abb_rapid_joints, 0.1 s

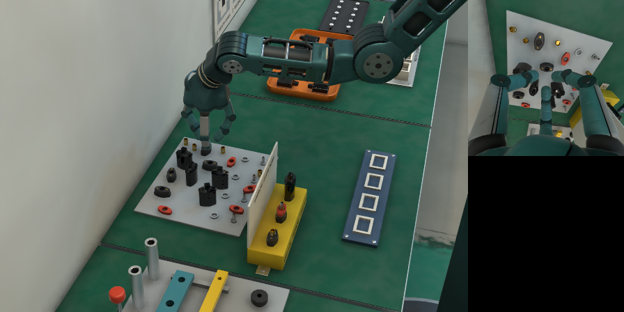R joints -59 28 68 -22 -61 -145, 375 422 85, 0 -1 -100, -88 -48 0, 25, tips 0 -23 151, 17 10 150, -17 10 150. Torso joints 779. Base. Camera -737 895 979, 71 -34 -62, -43 -90 0
MoveAbsJ [-59.0,27.7,67.6,-21.7,-61.4,-145.3], vmax, fine, tool0;
g_MoveTo 24.8;
Set_thumb [0.0,-23.0,151.1];
Set_index [16.9,9.8,150.5];
Set_middle [-16.9,9.8,150.5];
Set_torso [778.7];
Set_base [0.0,0.0,0.0];

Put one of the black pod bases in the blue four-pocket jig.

MoveAbsJ [-59.0,27.6,67.0,-21.4,-60.5,-145.9], vmax, fine, tool0;
g_MoveTo 36.2;
Set_thumb [0.0,-26.7,152.3];
Set_index [22.7,13.4,152.7];
Set_middle [-22.7,13.4,152.7];
Set_base [0.1,0.0,0.0];
